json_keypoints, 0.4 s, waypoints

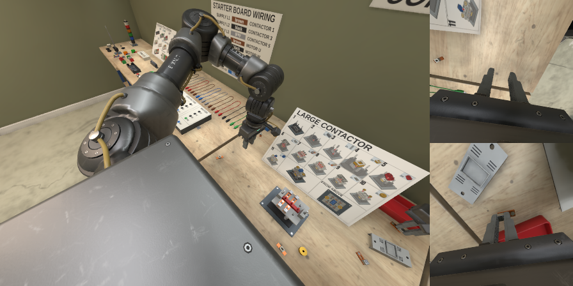R 687 -315 47, 1 0 -100, 26 97 0, 12. L 462 272 153, 0 0 -100, -100 0 0, 30. Base. Head 51 51. Camera 99 59 652, 39 48 -78, 78 -63 0
{"right": {"points": [686.0, -315.0, 166.5, 682.6, -330.7, 46.5, 690.9, -299.8, 46.5]}, "left": {"points": [461.9, 272.0, 272.7, 436.6, 272.0, 152.7, 486.7, 271.8, 152.6]}, "base": [0.0, 0.0, 0.000], "head": [0.890, 0.897]}

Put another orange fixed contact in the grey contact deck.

{"right": {"points": [651.5, -281.0, 234.3, 645.9, -294.3, 114.3, 657.8, -267.5, 114.3]}, "left": {"points": [461.4, 271.9, 273.0, 436.2, 271.9, 153.0, 486.2, 271.7, 152.9]}, "base": [0.0, 0.0, 0.001]}
